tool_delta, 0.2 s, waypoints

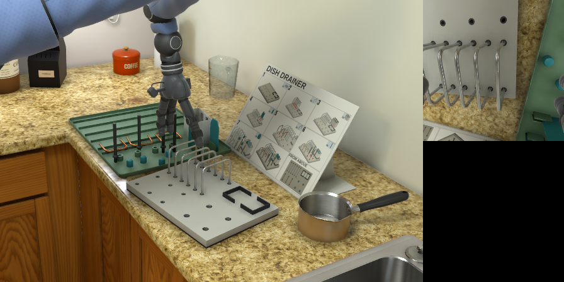R -56 702 1527, 16 98 -12, -56 19 81, 152, tips 0 -91 177, 15 90 178, -15 90 178. Base. Camera 839, 2 43 90, 100 -4 0

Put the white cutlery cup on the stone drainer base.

R499499491502500500500t500499500i500500500m500500500 B500500501
